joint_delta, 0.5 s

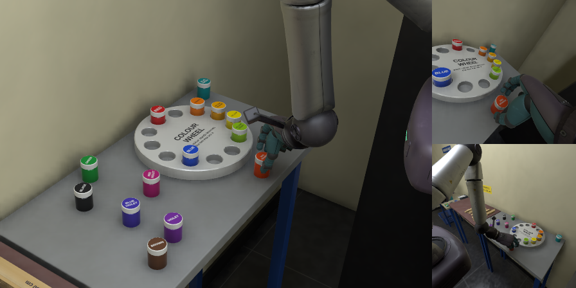R joints -16 65 -5 126 58 -49 35, 418 -70 907, 29 -7 -95, 33 -93 17, 47, tips 15 15 124, 24 78 125, 6 78 125, -10 40 66, -22 39 59. Torso joints 861. Camera 165 907 1612, 29 -78 -56, -92 -38 5

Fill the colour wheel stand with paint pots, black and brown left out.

R500515502490501497504467t501518498i499487499m500487498r500500497l501500497
